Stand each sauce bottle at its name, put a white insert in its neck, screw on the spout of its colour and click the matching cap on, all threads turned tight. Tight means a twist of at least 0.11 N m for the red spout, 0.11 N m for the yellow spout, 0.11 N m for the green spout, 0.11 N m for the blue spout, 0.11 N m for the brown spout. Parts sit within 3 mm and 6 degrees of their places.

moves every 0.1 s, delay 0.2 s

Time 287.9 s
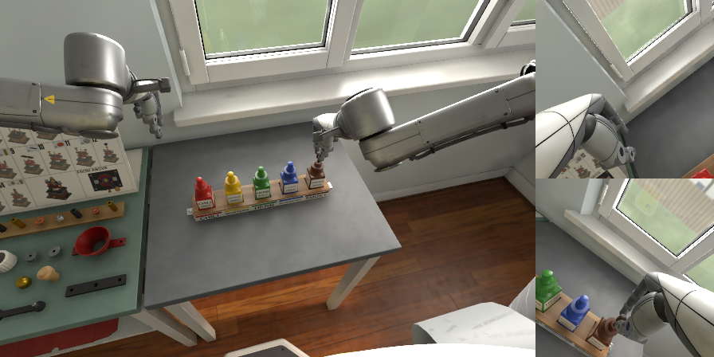C551 R534623372500600500478500597002t516537634i517563636m507549567r489547560e617533324 L435600371501600500518499402013t515470634i516429635m507453580r489457571e372523291 E487551

R500507498t501513496
R500507499t501513496
R500507499t501514496
R500506499t501514496
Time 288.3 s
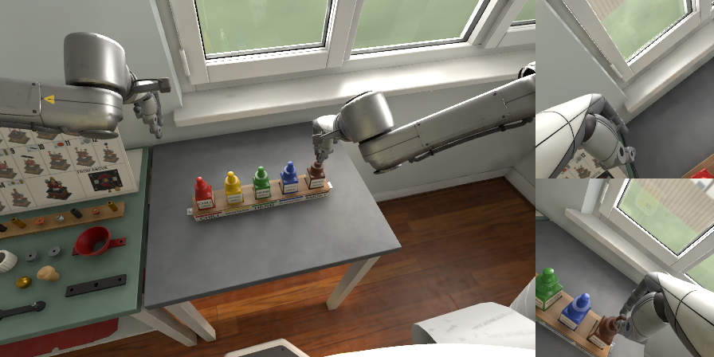C551 R534625371500600500478500597002t516538634i517563636m507549567r489547560e617535325 L435600371501600500518500402013t515470634i516429635m507453580r489457571e372523291 E487551

R500505499t501514496
Rt501514495
Rt501514495
Rt501514495
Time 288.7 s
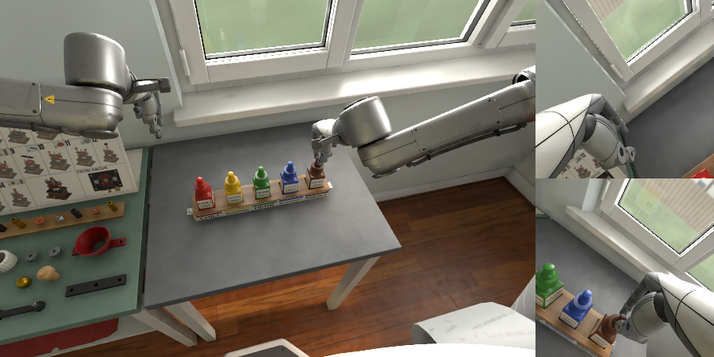C551 R534628372500600500478500597002t516537634i517562635m507549567r489547560e617536325 L435600371501600500518500402013t515470634i516429635m507453580r489457571e372523291 E487551

Rt501514496
Rt500507498i501493498
R499501499t500501500i500500501
R500502499t500499500i500501500
hold
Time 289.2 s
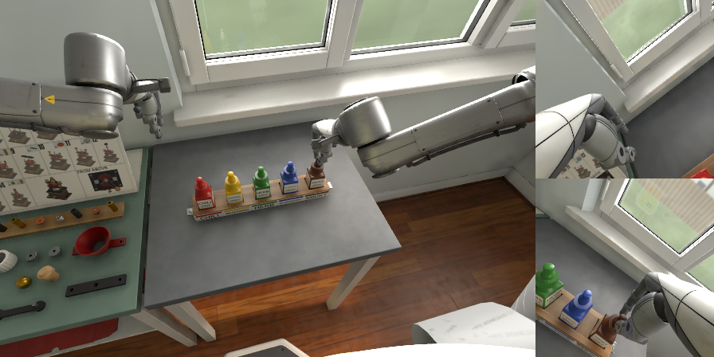C551 R534628372500600500478500597003t516537634i517563636m507549567r489547560e617537325 L435600371501600500518500402013t515470634i516429635m507453580r489457571e372523291 E487551

Rt500499500i500501499
hold
R499499498t499497500i499504500
Rt499496499
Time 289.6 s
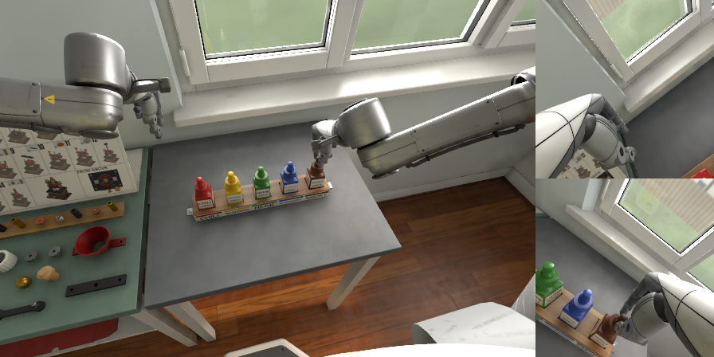C551 R534628372500600500478500597006t516535634i517564635m507549567r489547560e617537325 L435600371501600500518499402013t515470634i516429635m507453580r489457571e372523291 E487551

R500495499t500497500i500504500m500500502r500499502
R500490499t500499500i500502500r500498505
R500486499m500498507r500499506e500489499
R500486499i500499500m500498511r500498509e500488499
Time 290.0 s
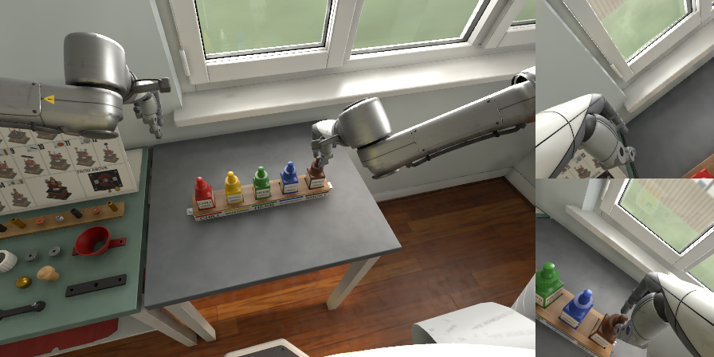C551 R534627371500600500478500597011t515532634i517569635m507549569r489546562e617536325 L435600371501600500518499402013t515470634i516429635m507453580r489457571e372523291 E487551

R500490499t501504500i500496500r500498507
R500494499t501505500i500495500
Ri500495500
R499499500t501504500i501495500
